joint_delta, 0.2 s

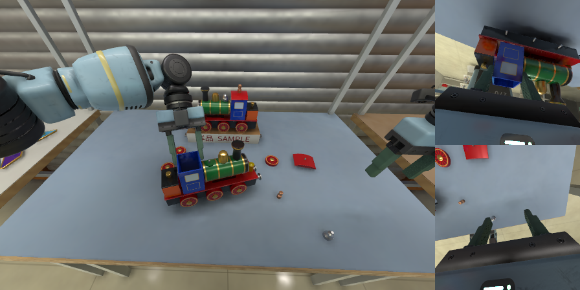R joints 149 70 -101 115 -76 99 -135, 442 -363 179, 0 1 -100, 0 -100 -1, 70. L joints 133 21 -101 72 138 -102 70, 488 89 152, -61 -18 -77, 29 -96 -1, 55. Torso joints 323. Base. Camera 223 3 448, 73 3 -69, 4 -100 0

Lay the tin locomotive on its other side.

R500501500501500500500501 L536477491521464503459490 B500500500
